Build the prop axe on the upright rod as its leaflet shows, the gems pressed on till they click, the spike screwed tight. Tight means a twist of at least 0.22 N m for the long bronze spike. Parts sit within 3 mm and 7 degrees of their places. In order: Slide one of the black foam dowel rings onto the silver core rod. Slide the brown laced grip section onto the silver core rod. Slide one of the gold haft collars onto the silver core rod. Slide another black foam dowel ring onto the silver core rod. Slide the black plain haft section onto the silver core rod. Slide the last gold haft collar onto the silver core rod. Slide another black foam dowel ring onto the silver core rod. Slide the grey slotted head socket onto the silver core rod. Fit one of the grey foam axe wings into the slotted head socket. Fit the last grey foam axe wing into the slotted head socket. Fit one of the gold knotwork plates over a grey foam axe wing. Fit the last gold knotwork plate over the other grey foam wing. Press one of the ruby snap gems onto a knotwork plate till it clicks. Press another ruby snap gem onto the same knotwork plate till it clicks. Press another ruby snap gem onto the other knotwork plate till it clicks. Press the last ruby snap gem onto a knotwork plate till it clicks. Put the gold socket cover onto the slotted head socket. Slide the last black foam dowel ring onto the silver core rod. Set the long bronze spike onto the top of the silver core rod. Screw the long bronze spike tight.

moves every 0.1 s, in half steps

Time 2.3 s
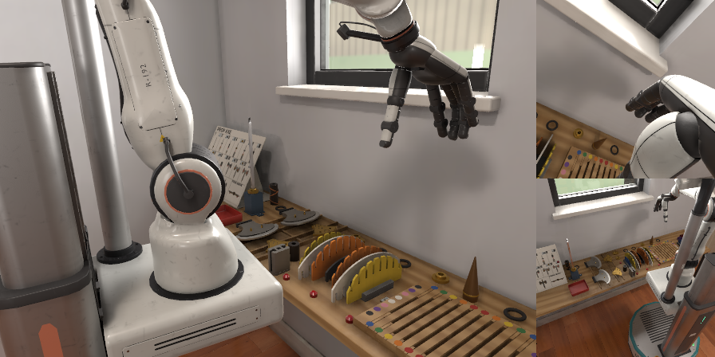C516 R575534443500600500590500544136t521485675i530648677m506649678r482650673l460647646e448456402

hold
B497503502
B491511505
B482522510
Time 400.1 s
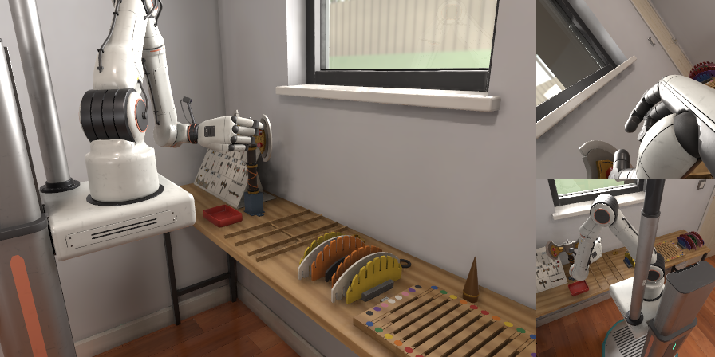C516 R492549560585522548552479417016t524540655i524593657m509562606r486557594l469555584e418451515

R566512425485506535500
R567516426485504535500
R569522428484502534500
R572530430482500535500
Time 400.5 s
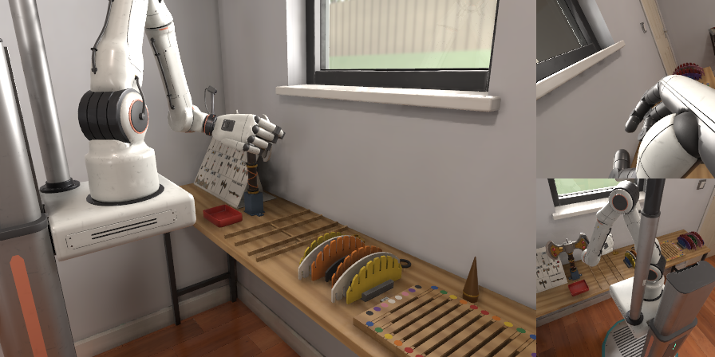C516 R506554544577548542556483419016t524540655i524593657m509562606r486557594l469555584e426441497

R571536434481498534500
R574542440481496531500
R576548444481494531500
R576556450479490530500
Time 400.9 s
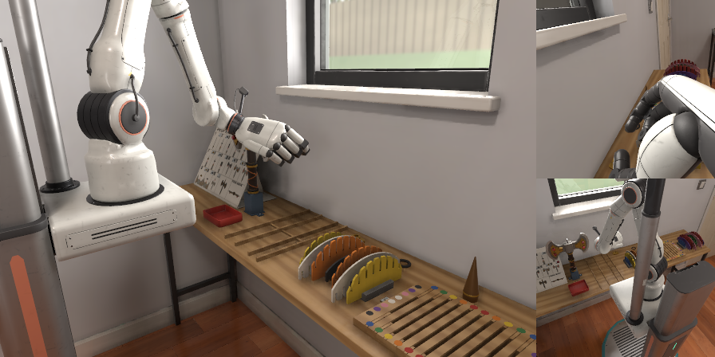C516 R522566531560571537563487423016t524540655i524593657m509562606r486557594l469555584e433438487

R574562458479488527500
R572570467480486525500
R571576474482484524500
R568578483482482521500
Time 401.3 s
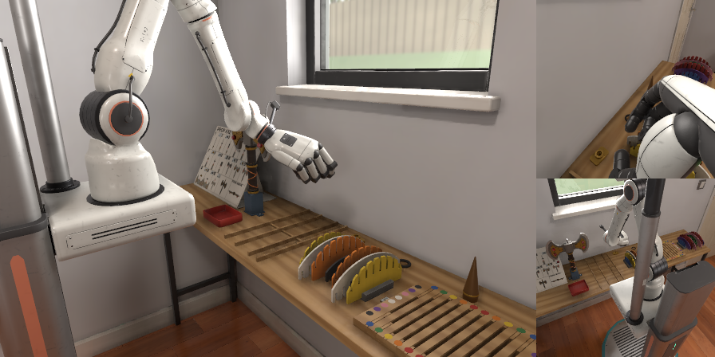C516 R536582523540586532574491433016t524540655i524593657m509562606r486557594l469555584e446442488

R569582488482478521500
R566584494484478518500
R565584499487476515500
R563584504488476514500
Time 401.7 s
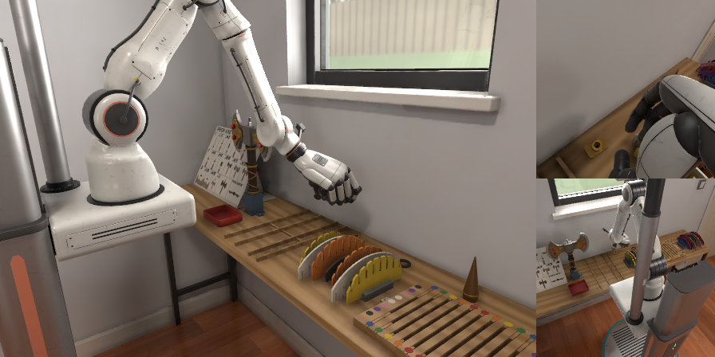C516 R549602522520594526586496449016t524540655i524593657m509562606r486557594l469555584e464453491

R561580506488476511500
R554570508492480506500
R544556507495484503500
R530536505496490502500
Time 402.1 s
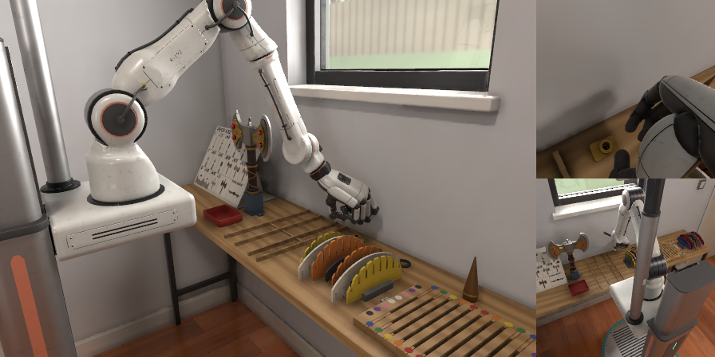C516 R560618523508597522593500464016t524540655i524593657m509562606r486557594l469555584e478466493

R519520503497494500500
R510508501
R503502500501500498500
hold
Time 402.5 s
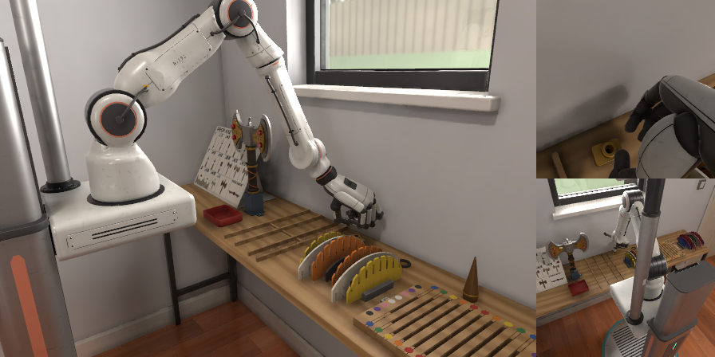C516 R563621524507598521594500466016t524540655i524593657m509562606r486557594l469555584e480469493

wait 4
R500498500
hold
hold
hold
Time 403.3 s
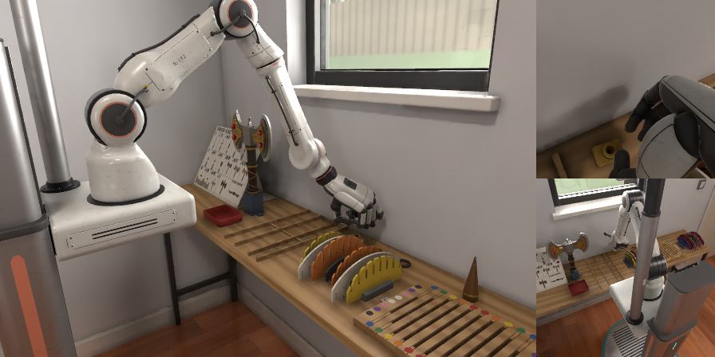C516 R563621524507597521594500466016t524540655i524593657m509562606r486557594l469555584e480469493

R500504503
R502512507
R504524514
R504532517500498500500
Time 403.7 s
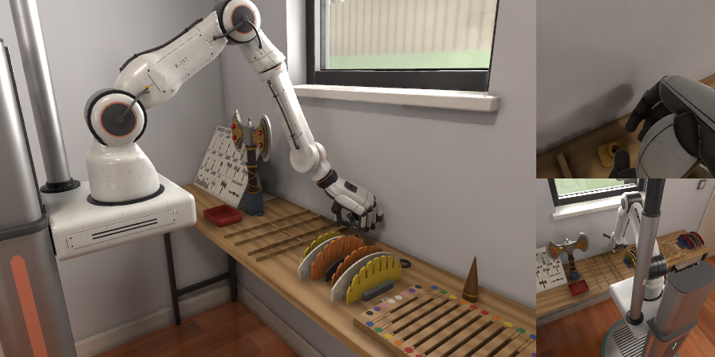C516 R564625526507597521594500466016t524540655i524593657m509562606r486557594l469555584e481472495

R502536513
R500528506
R499522502
R498514499
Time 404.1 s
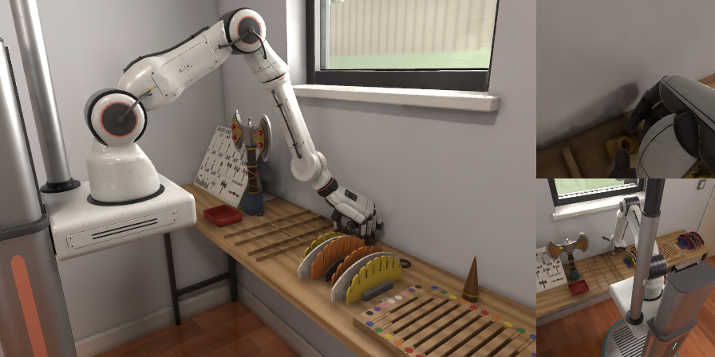C516 R564632528507597521594501467016t524540655i524593657m509562606r486557594l469555584e484478497

R498506499
hold
hold
Rt500504500i500497500
Rt500506500i500494500
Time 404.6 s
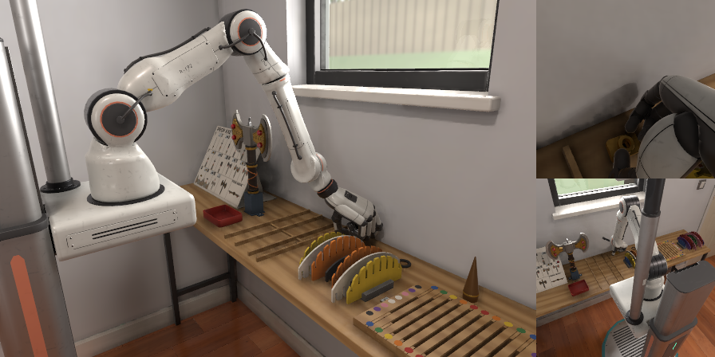C516 R564632528507597521594500467013t524542655i524591657m509562606r486557594l469555584e484479497

hold
Ri501494500
Ri501494500
Rt500497499i500499499
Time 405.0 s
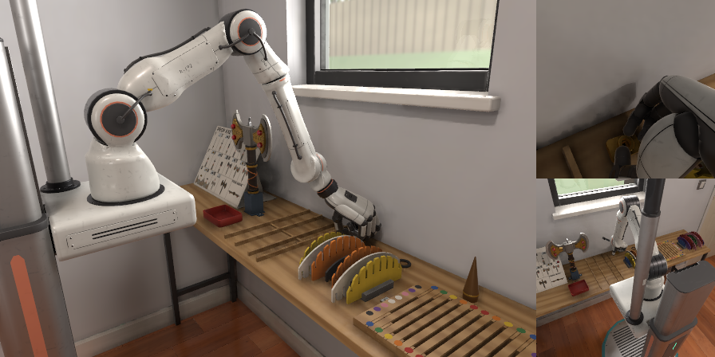C516 R564632528507597521594500467008t524544655i525585658m509562605r486557594l469555584e484479497

R498500499t500501498i500498498m500500499r500500499
Rt501503498i501497498m500500496r500501496l501501497
Rt501505499i501495498m500499495r500500496l501501496
Rt500504499i500496499m500500495r500500496
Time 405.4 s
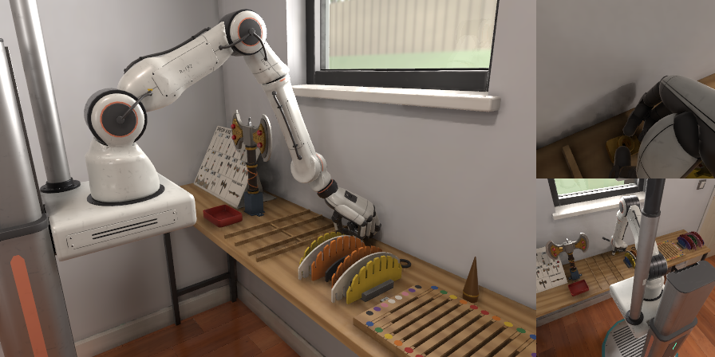C516 R564632528507597521594500467008t524544654i526585657m509561601r486557590l470556581e484479497

Rt500503499m500500495r500500496l501501497
Rm500500496r500501496l500501497
R498498499m500501497r500501497l500501497
R498492499r500502498
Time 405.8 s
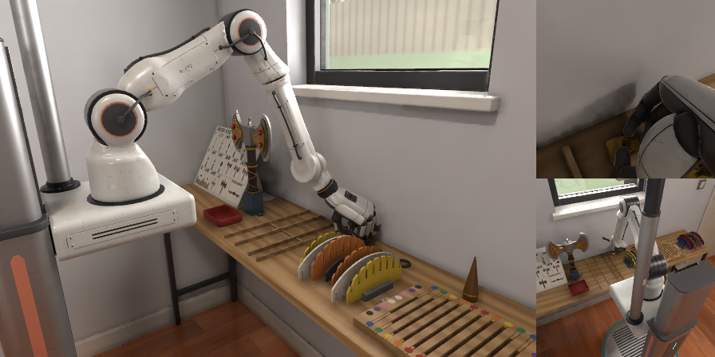C516 R564632528507597521594500467008t524544655i525585657m509562596r486558586l469558577e484479497

R498484499
R498472499
R498464499
R500468500
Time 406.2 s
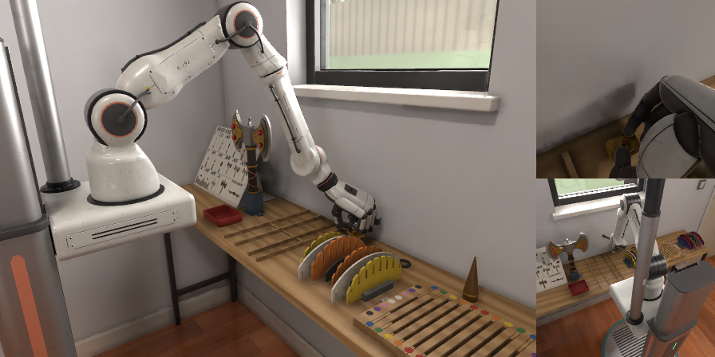C516 R564626528507597521594500467009t524544655i525585657m509563595r486559585l469558577e482475496

R498478499
hold
R498496499
R500498500
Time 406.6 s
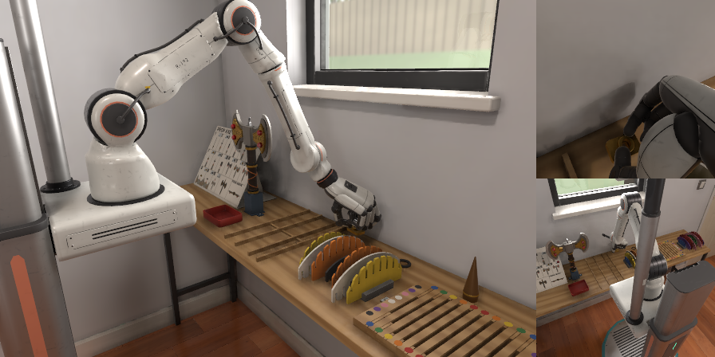C516 R564624528507597521594500467009t524544655i525585657m509563595r486559585l469558577e481473495

hold
R498496499
R492490501
R485480505
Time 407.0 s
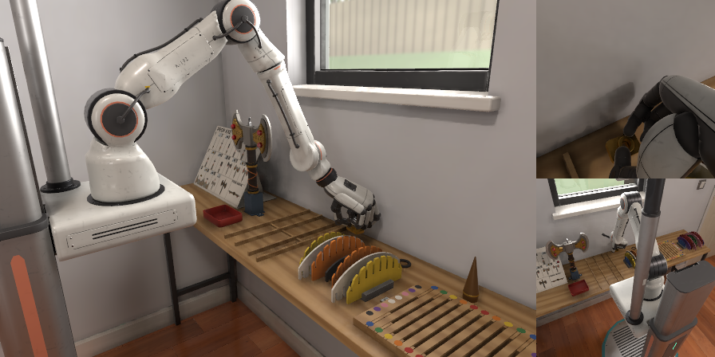C516 R563623528507597521594500467009t524544655i525585657m509563595r486559585l469558577e481472495

R474464512498498499500
R463448515
R450432520498498499500m500500499r499500499
R439422524498498499500t501504499i501496498l500500499
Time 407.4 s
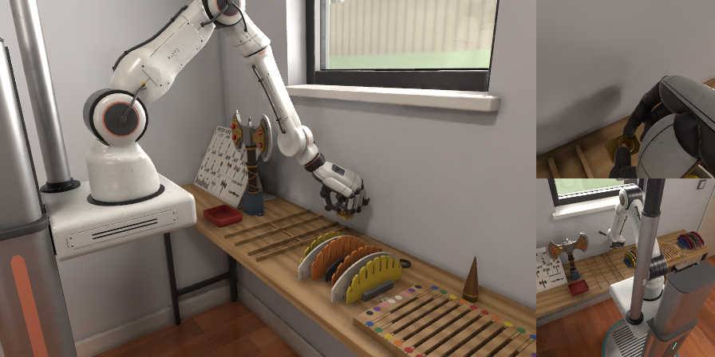C516 R554610532509598520595498468009t524544655i525585657m509563595r486559585l469558577e472463496

R434416524497496500500t501505499i501495498m500500497r500501497l500500498
R432416523t500506498m500501496r500501497l500501497
R432418523499496502500i501494497r500501497
R431418522499496502500t500507497m500501497r500501497l501501498
